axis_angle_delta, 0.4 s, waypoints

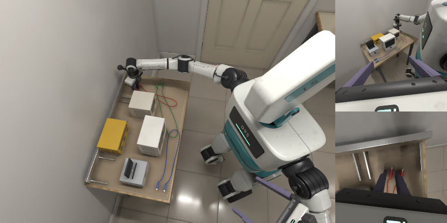R 455 -643 14, 6 -7 -100, -77 -64 0, 29. L 248 202 360, 31 -78 -55, -92 -40 4, 128. Camera 507 182 1142, -14 -45 -88, -93 38 -4

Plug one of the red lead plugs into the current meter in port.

right position: 0.0 0.0 -0.1; gripper: 0.0
left position: 0.0 0.0 0.0; rotation: 0.04 0.02 1.00 0.1
